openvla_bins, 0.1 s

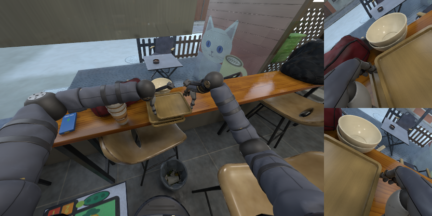R 153 -43 642, -13 72 68, -15 -69 70, 96, tips 10 -8 122, 21 108 123, 4 106 125, -13 107 121, -28 103 103. L -50 -13 617, 12 67 73, 27 69 -68, 95, tips 13 8 123, 20 -98 126, 4 -106 125, -13 -106 122, -28 -104 102. Base. Head 0 45. Camera 1494, 0 -71 -71

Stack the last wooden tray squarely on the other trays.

119 130 127 128 128 128 255 128 128 128 128 128 128 128 128 128 128 128 128 128 128 128 119 130 126 128 127 128 250 128 128 128 128 128 128 128 128 128 128 128 128 128 128 128 128 128 128 128 128
